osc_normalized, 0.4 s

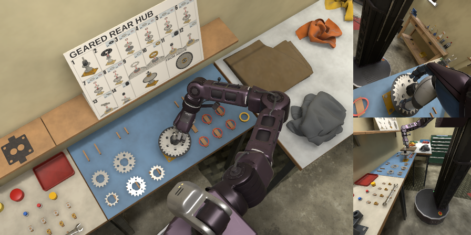R 370 -248 955, -1 2 -100, -32 95 2, 53, tips 13 6 105, 20 73 106, 6 71 105, -8 33 56, -18 33 49. Base. Camera 14 114 2256, 30 -26 -92, -67 -74 -1

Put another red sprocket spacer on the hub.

[-0.161, -0.299, -0.276, 0.001, 0.000, -0.217, 0.30, 0.003, 0.061, -0.009, 0.000, -0.034, -0.006, -0.002, -0.037, -0.006, 0.000, 0.001, -0.006, 0.000, 0.000, 0.000, 0.000, 0.000, 0.000]
